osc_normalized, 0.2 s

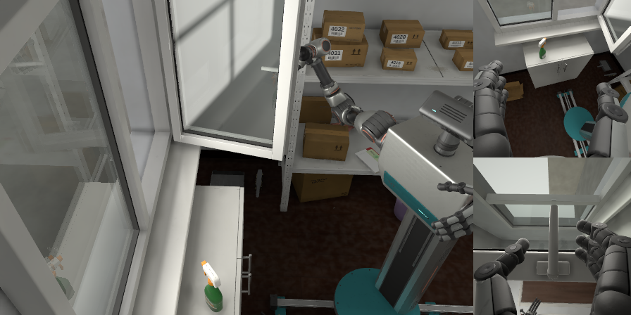R 270 -662 1400, 98 20 2, 3 -8 -100, 67, tips 0 -43 145, 23 42 147, 0 42 147, -23 42 147. L 386 239 1531, 53 -59 -61, -75 -66 -1, 126, tips 0 76 145, 23 -74 147, 0 -74 147, -23 -74 147. Camera 1137 580 2341, -34 -63 -70, -88 47 0

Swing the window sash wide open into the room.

[-0.192, -0.039, 0.000, 0.000, 0.000, 0.000, -0.11, 0.000, 0.000, 0.000, 0.000, 0.000, 0.000, 0.000, 0.000, 0.000, 0.000, 0.000, 0.000, 0.000, 0.000, 0.000, 0.000, 0.000, 0.000, -1.00, 0.000, 0.000, 0.000, 0.000, 0.000, 0.000, 0.000, 0.000, 0.000, 0.000, 0.000, 0.000]
